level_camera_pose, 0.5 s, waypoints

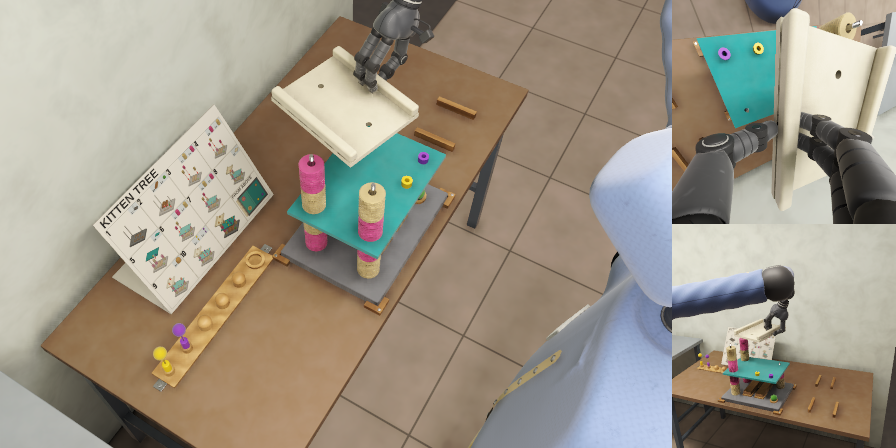R 76 1078 1117, -32 90 -28, -66 -43 -61, 19, tips 0 -19 176, 15 22 179, -15 22 178. Base. Camera 1501, -1 83 56, 100 1 0
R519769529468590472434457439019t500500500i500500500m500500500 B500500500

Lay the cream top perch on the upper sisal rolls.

R513766502476590463452456424004t500527487i500475489m500478490
